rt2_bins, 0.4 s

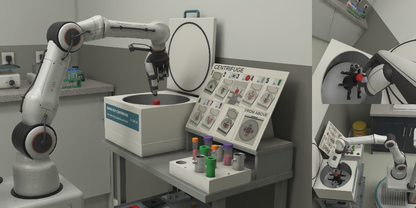R 660 181 246, 8 -3 -100, 45 89 1, 23, tips 21 36 176, 22 98 178, 9 61 103, -14 56 90, -30 55 81. Base. Camera -341 -1316 531, 55 81 -19, 83 -56 0

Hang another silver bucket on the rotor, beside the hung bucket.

0 108 57 127 127 125 125 209 128 128 128 128 128 128 128 128 128 128 128 131 128 128 129 128 128 128
